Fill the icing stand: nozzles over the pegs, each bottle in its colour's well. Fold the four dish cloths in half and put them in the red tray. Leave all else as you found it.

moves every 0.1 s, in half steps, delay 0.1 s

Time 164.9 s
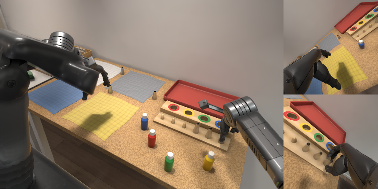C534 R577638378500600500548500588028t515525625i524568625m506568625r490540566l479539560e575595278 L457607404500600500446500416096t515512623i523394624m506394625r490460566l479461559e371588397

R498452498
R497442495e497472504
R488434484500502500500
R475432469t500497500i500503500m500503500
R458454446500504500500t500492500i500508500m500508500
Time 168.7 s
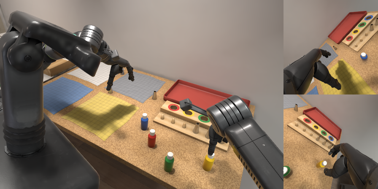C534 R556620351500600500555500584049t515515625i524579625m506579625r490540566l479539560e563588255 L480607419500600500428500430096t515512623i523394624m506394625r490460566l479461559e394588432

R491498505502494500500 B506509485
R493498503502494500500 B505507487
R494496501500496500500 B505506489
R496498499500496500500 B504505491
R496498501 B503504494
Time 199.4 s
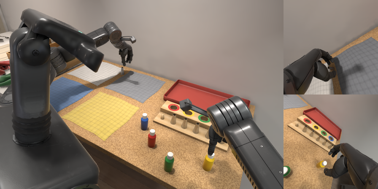C534 R556620351500600500555500584049t515515625i524579625m506579625r490540566l479539560e559589254 L479624503500600499457499410029t515475625i524431625m506431625r490460566l479461559e403596442

L474516544
L483526528e500504498
L489532514
L495528505
L498520500
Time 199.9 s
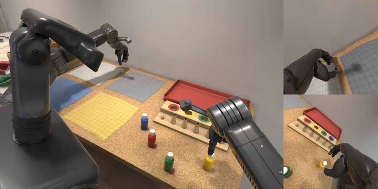C534 R556620351500600500555500584049t515515625i524579625m506579625r490540566l479539560e559588254 L472629515499600500459499409029t515475625i524431625m506431625r490460566l479461559e404597442

L498508498
hold
L500498498
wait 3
L501496496
L501496494
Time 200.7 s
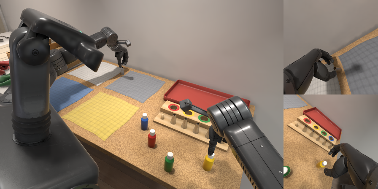C534 R556620351500600500555500584049t515515625i524579625m506579625r490540566l479539560e559588254 L472633516499600500459500409029t515475625i524431625m506431625r490460566l479461559e404598442

L501496494
L501496496
hold
hold
L498504498
L498510498
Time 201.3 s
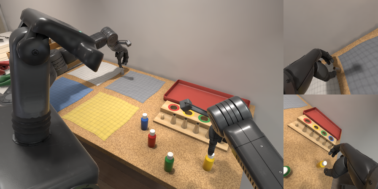C534 R556620351500600500555500584049t515515625i524579625m506579625r490540566l479539560e559588254 L472633515499600500459500409029t515475625i524431625m506431625r490460566l479461559e404598442

L498518498
L498522498
L498524498
L498520498
L500514498
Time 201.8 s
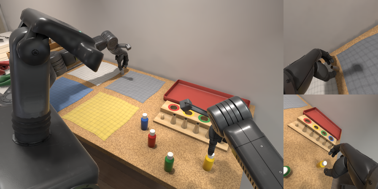C534 R556620351500600500555500584049t515515625i524579625m506579625r490540566l479539560e559588254 L472638515499600500459499409029t515475625i524431625m506431625r490460566l479461559e403600442

L498512498
hold
L498500498
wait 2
Lt500494499i500504500m500504500
hold
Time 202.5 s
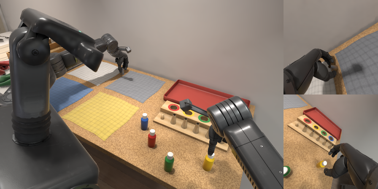C534 R556620351500600500555500584049t515515625i524579625m506579625r490540566l479539560e559588254 L472641515499600500459500409029t515475625i524431625m506431625r490460566l479461559e403602442

Lt500495500i500504501m500504501
Lt500497500i500504500m500504500
Lt500497500i500506500m500505500
Lt500496500i500506500m500505500
Lt500496500i499506500m500505500
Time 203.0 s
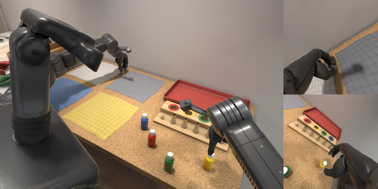C534 R556620351500600500555500584049t515515625i524579625m506579625r490540566l479539560e559588254 L472641515499600500459500409015t515468624i524438626m506438625r490460566l479461559e403602442

Lt500501500i499506500m501500500
Lt500498499i499502499m500501499
Lt501493498i499503499m500503499r500500499l500500499
Lt501490497m500504498r500500497l500500497
Li500502499l501500497
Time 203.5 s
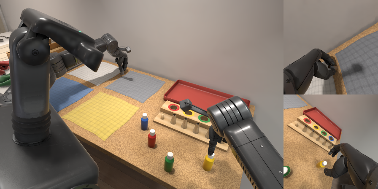C534 R556620351500600500555500584049t515515625i524579625m506579625r490540566l479539560e559588254 L472641515499600500459500409010t515467624i523444625m506440625r490460566l479461559e403602442

Lt500492498i500503499m500505498r500500497
Lr500500497l501499498
Ll500500498
Lr500500497l500500498
Ll500500498
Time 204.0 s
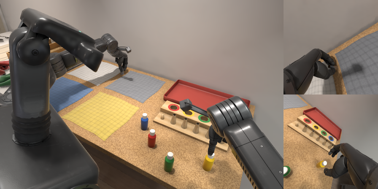C534 R556620351500600500555500584049t515515625i524579625m506579625r490540566l479539560e559588254 L472641515499600500459500409008t515465624i524444625m506440625r490460561l479460555e403602442

L500494498r500499497l500499498
L500486498
L500476498
L498464498r500499499l500499499
L499454496
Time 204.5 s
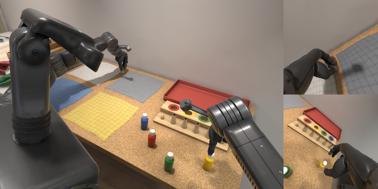C534 R556620351500600500555500584049t515515625i524579625m506579625r490540566l479539560e559588254 L472638515499600500459500409008t516465624i524444625m506440625r490459558l478460552e403601442

L502444488
L510440479500502500500r500499499
L519452457500504500500
L531466434500506500500e490488498
L538482417500506500500e484492497
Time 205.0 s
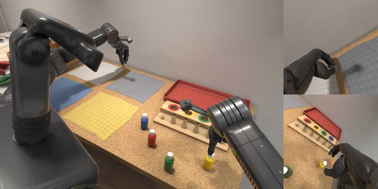C534 R556620351500600500555500584049t515515625i524579625m506579625r490540566l479539560e559588254 L475626509500600500457500410008t516465624i524444625m506440625r490458557l478459552e403597442

L544490408500508500500t499492498m499506498
L547498402498512500500t499491497
L549496403498514500500t500489497i499503499m500507497l500499499
L547496402498514500500t500490497
L545496402500514500500e512496502
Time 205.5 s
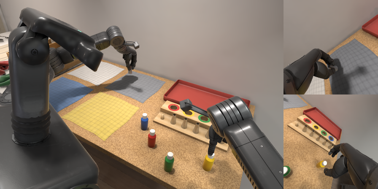C534 R556620351500600500555500584049t515515625i524579625m506579625r490540566l479539560e559588254 L487624486500600500449500414007t515464624i524444625m506440626r490458556l478458551e401597442

L547496402500516500500
L547496402498518500500
L547494402498518500500t499492497i500502499
L545496402500516500500t500491497
L547496402500516500500t500492497e541494499
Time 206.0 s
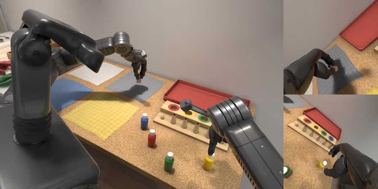C534 R556620351500600500555500584049t515515625i524579625m506579625r490540566l479539560e559589254 L499624461500600500437500422008t515465624i524445625m507440625r490457556l478458551e406596442

L547496402498518500500t499493498i500501500m499506498e545492497
L546494404498516500500t499492497m499507497e551494496
L545498402500516500500t499493498m500506497e556496495
L546496404500514500500
L544494406500514500500i499501499
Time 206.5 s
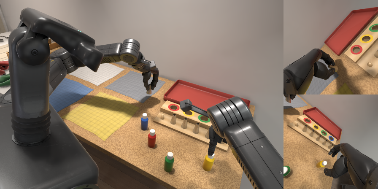C534 R556620351500600500555500584049t515515625i524579625m506579625r490540566l479539560e559588254 L511624436500600500426500432008t515465624i524445625m506440625r490457556l478458551e418595441

L541496412498512500500
L538496419498510500500
L532500430500506500500e551494486
L526504441500506498500e543494487
L519516457
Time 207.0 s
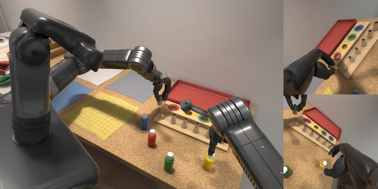C534 R557620351500600500555500584049t515515625i524579625m506579625r490540566l479539560e559588254 L521623415500600500421500439008t515465624i523444625m507440625r490457556l478458551e433594438

L510526473
L504528488
L501524496
L498512498
hold
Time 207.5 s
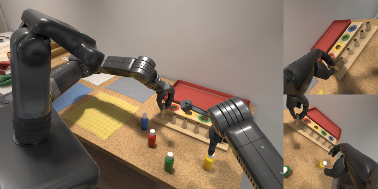C534 R556620351500600500555500584049t515515625i524579625m506579625r490540566l479539560e559589254 L524630410501600500420500440008t515465624i523444625m507440625r490457556l478458551e437596437

hold
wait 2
L498498502
L495498503
hold
hold
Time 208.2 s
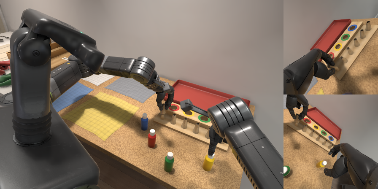C534 R557620351500600500555500584049t515515625i524579625m506579625r490540566l479539560e559589254 L524630410501600500420500440008t515465624i523444625m507440625r490457556l478458551e437596437

L498498500
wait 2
L500506498
L500514498
L500520498
L500520500
L498522500
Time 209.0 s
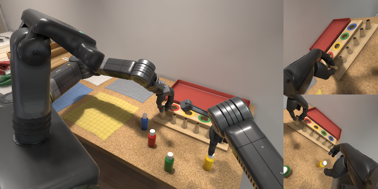C534 R557620351500600500555500584049t515515625i524579625m506579625r490540566l479539560e559589254 L524633410501600500420500440008t515465624i523444625m507440625r490457556l478458551e437598437

L498520500
L498516500
L498510500
hold
L498500500
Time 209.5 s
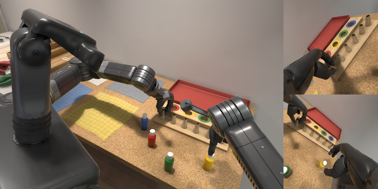C534 R556620351500600500555500584049t515515625i524579625m506579625r490540566l479539560e559589254 L524638410501600500420500440008t515465624i523444625m507440625r490457556l478458551e437601437

hold
hold
Lt500496499i500500501m500503499
Lt500499500i500499500m500500501
Lt500501500m500499500
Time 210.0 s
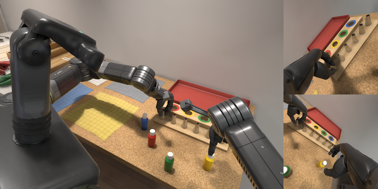C534 R556620351500600500555500584049t515515625i524579625m506579625r490540566l479539560e559589254 L524638410501600500420500440008t515466624i524444625m507440625r490457556l478458551e437601437

Lt500502500i500498500m500498500
Lt500502500i500498500m500498499
Lt500503500i500497500m500497500
Lt500507500i500490500m500493500r500501502l501502502
Lr500502506l500501502
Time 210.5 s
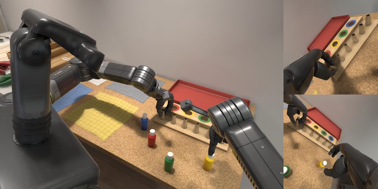C534 R557620351500600500555500584049t515515625i524579625m506579625r490540566l479539560e559589254 L524638410501600500420500440014t515469624i524441625m507437625r490457556l478458551e437601437

Li500493500m500497500l500501504
Ll500501503
Lt500501500r500500502l501502504
Lr500500502l501501503
Lr500500502l501501504
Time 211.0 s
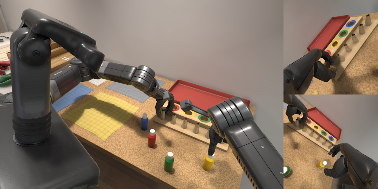C534 R556620351500600500555500584049t515515625i524579625m506579625r490540566l479539560e559589254 L524638410501600500420500440028t515475624i524432625m507431625r490459562l478460555e437601437

Lr500500502l500500502
Lr500500502l500500502
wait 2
L498486500
L498474500
L498462500
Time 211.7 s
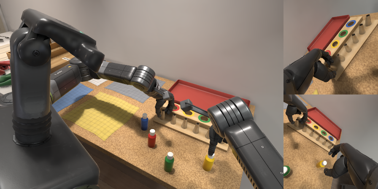C534 R557620351500600500555500584049t515515625i524579625m506579625r490540566l479539560e559589254 L524637410501600500420500440028t515475624i524432625m507431625r490460566l479461560e437601437

L496456499t500503500i500497500m500497500e505472497
L496444497t500509500i500491500m500491500
L495438491t500509500i500491500m500491500
L488444474500502500500
L481452456502504500500
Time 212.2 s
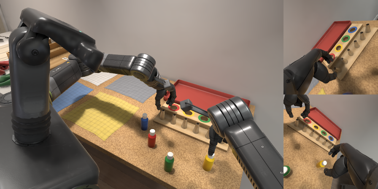C534 R556620351500600500555500584049t515515625i524579625m506579625r490540566l479539560e559588254 L524625409501600500420500440043t515482624i524424625m507424625r490460566l479461560e438594436

L475470441502504502500
L473486433500504502500
L471494430500506500500e518488491
L469496430500506500500e520486489
L469496430500506502500e525486486
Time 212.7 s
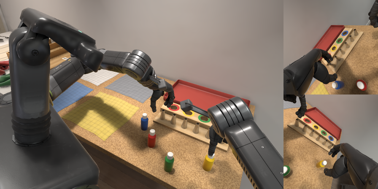C534 R557620351500600500555500584049t515515625i524579625m506579625r490540566l479539560e559588254 L519619395500600500418501443048t515485624i524422625m507422625r490460566l479461560e442589434

L471498432e529488485
L474498437500504500500e523476484
L477506445e519472485
L484514461e512482492
L488526476
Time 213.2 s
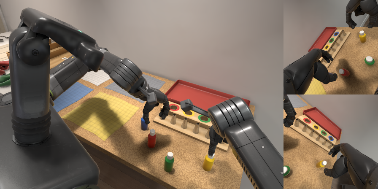C534 R557620351500600500555500584049t515515625i524579625m506579625r490540566l479539560e559588254 L512619378500600501416501446048t515485624i524422625m507422625r490460566l479461560e448584430

L493526491
L494520497
L496510499
L498502500
hold
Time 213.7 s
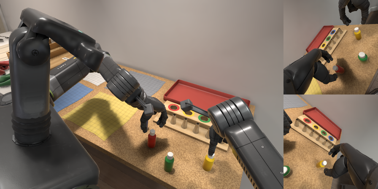C534 R557620351500600500555500584049t515515625i524579625m506579625r490540566l479539560e559588254 L511625375500600501416500446048t515485624i524422625m507422625r490460566l479461560e450585429

hold
hold
L498504502
L498512502
L498520500
L496524499
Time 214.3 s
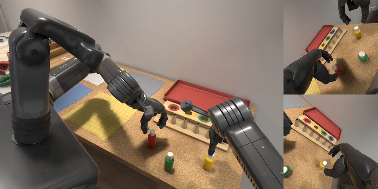C534 R557620351500600500555500584049t515515625i524579625m506579625r490540566l479539560e559588254 L511627375500600501416500446048t515485624i524422625m507422625r490460566l479461560e450586429

L498526500
L498528502
L498526500
L496522499
L496516499
